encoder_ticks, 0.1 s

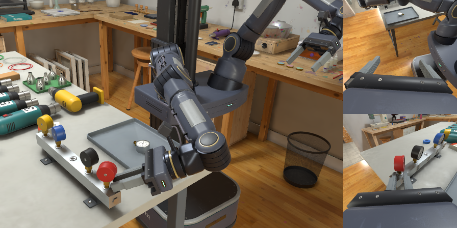R joints 31 74 30 18 66 -99 101, 513 -675 71, -52 -77 -37, -83 56 0, 17. L joints -6 24 0 86 29 77 70, 462 65 215, -14 -74 -66, -96 27 -11, 110. Torso joints 409. Camera 1061 -972 545, -70 56 -44, 61 79 5
2400,2887,2390,2250,2801,919,3200,17,1985,2325,2051,3023,2383,2930,2844,110,409

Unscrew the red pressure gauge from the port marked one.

2402,2887,2389,2249,2800,923,3199,17,1985,2326,2051,3022,2383,2930,2844,110,409
